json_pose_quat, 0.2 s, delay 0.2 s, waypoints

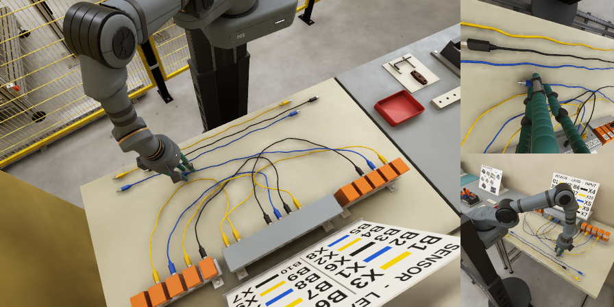R 347 -332 880, 4 25 -97, -78 61 13, 30. Base. Camera 729 -322 1683, -42 17 -89, 44 90 -4
{"arm": {"position": [0.347, -0.332, 0.880], "rotation": [0.074, -0.427, 0.895, 0.105], "gripper": 0.030}, "base": [0.000, 0.000, 0.000]}

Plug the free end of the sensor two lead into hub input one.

{"arm": {"rotation": [0.075, -0.424, 0.897, 0.104], "gripper": 0.009}}
